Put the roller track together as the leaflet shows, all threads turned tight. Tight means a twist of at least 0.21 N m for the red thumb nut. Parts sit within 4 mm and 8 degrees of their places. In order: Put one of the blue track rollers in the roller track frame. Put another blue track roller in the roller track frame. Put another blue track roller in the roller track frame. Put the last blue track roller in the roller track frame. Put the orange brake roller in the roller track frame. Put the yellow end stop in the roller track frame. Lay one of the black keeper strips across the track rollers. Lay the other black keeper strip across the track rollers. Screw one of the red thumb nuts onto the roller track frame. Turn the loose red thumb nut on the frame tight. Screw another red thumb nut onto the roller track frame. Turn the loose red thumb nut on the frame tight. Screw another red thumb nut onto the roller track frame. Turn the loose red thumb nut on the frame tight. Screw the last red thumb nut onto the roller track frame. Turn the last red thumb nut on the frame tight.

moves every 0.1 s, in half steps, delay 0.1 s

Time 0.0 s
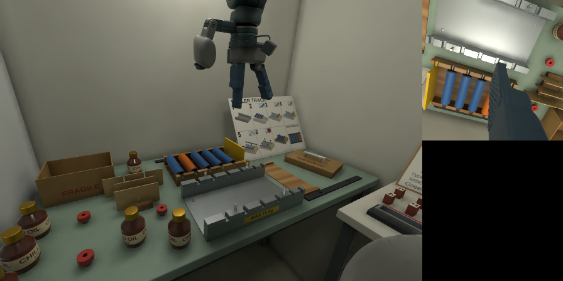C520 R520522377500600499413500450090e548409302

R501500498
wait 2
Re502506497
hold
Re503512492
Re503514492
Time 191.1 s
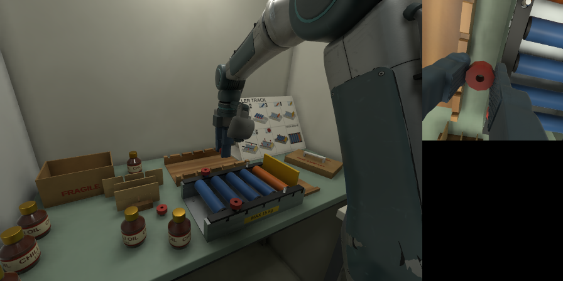C520 R520569399499600498531499405027e544477312

R561522501499528497500
R531516501499516497500
R511506498
hold
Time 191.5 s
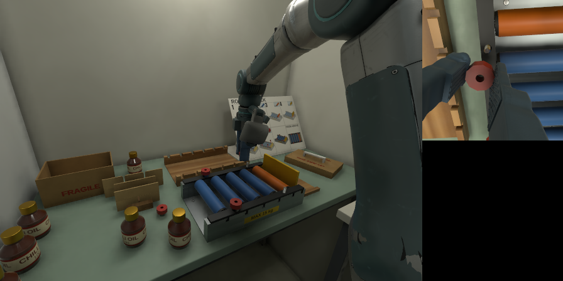C520 R531572400500600499513499401027e547477312

hold
R510502499
R521506501
R521510501
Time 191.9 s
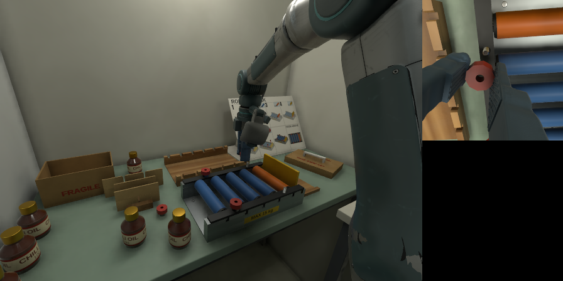C520 R533572400500600499513499401027e547477313

R516514501
R508518498503498499500
R501520498
R499520497
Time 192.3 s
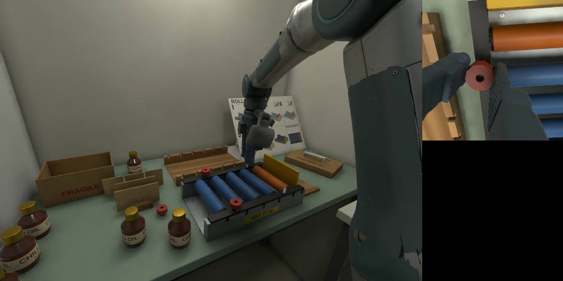C520 R535575400500600499514499401027e548477313

R501520498
R501512498
hold
hold
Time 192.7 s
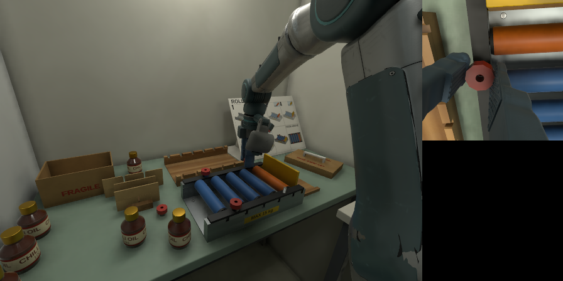C520 R535578400500600500514500401027e548478314

R497504498500526500500
R494502498502556501500
R489502498502586501500
R487502501502608501500
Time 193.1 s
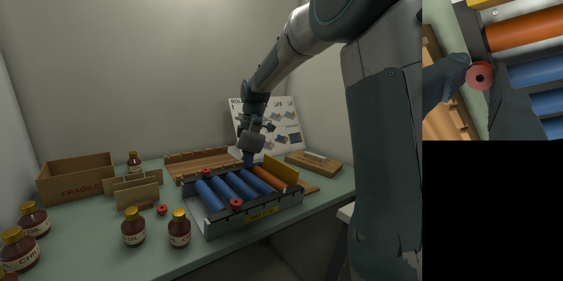C520 R534578400500600500476500403027e547478314

R488502504501616503500
R488502507501618503500
R490502508502618501500
R493502510502618501500
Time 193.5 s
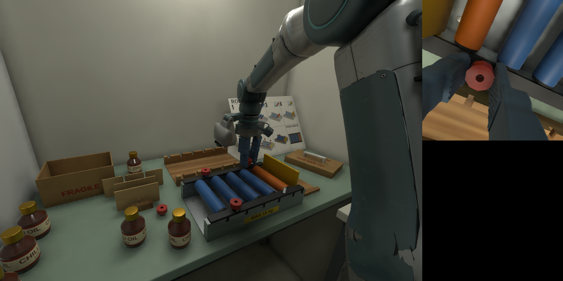C520 R532578402501600499409500458027e546479316

R495502511503618502500
R498502511503618502500
R501502510502618501500
R503502509501618503500
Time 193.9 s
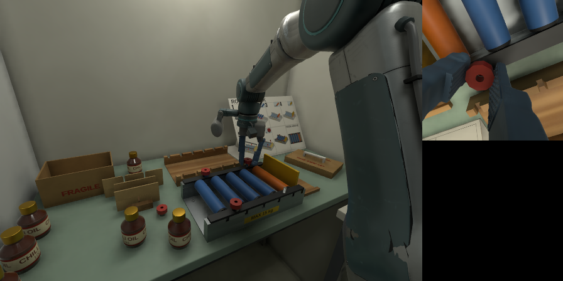C520 R532578405501600499410501544027e546480318

R506502509503618502500
R508502505502618501500
R509502504502618501500
R511502502502618501500
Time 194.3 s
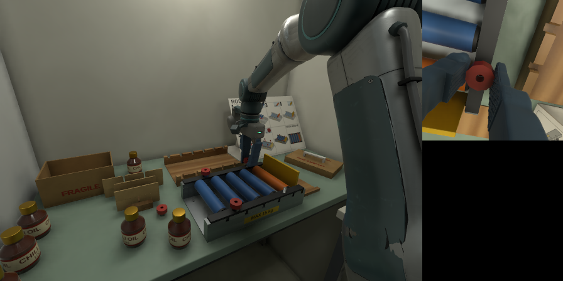C520 R535578407500600499478501598027e547481320

R511502498502618501500
R510502495503620499500
R510502492503620499500
R508502491502614501500
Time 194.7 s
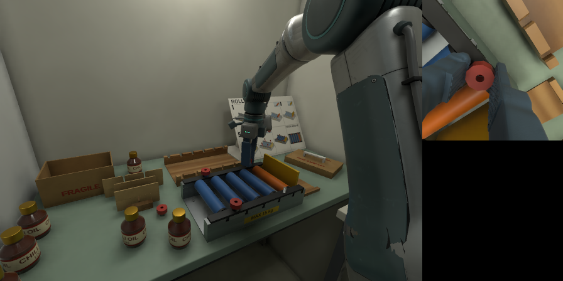C520 R537578406500600499563501577027e548480319

R505502492502594501500
R502502494503568499500
R500502496501538498500
hold
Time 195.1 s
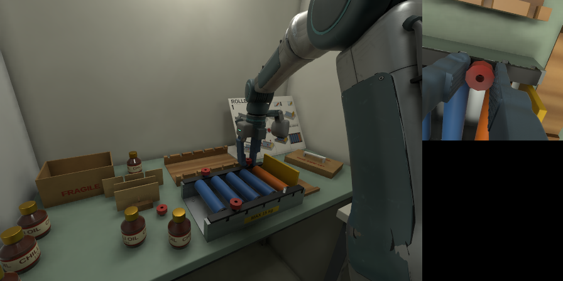C520 R538578405500600500594500535027e548480318

hold
hold
R500502500500500500511
hold
hold
